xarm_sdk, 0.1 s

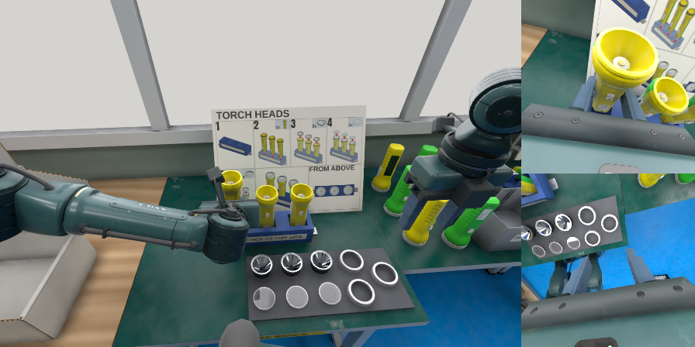R 356 -300 228, 0 0 -100, 1 -100 0, 58. L 510 32 133, 85 1 -53, 0 -100 -1, 40. Base. Head -4 40. Camera 114 -6 550, 76 -5 -64, -7 -100 0
right.set_servo_cartesian([356.3, -299.7, 227.7, 179.8, 0.1, 0.5])
right.set_gripper_position(444)
left.set_servo_cartesian([510.3, 32.5, 132.8, -179.0, -57.7, -0.6])
left.set_gripper_position(308)
base.move(0.0, 0.0, 0.0)
head.move(-4.0, 40.0)

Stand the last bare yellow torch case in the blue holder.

right.set_servo_cartesian([356.0, -299.3, 228.0, 179.8, 0.1, 0.5])
left.set_servo_cartesian([511.2, 31.5, 108.8, -179.2, -57.8, -0.6])
left.set_gripper_position(234)
base.move(0.0, -0.1, 0.0)
head.move(-3.9, 40.1)
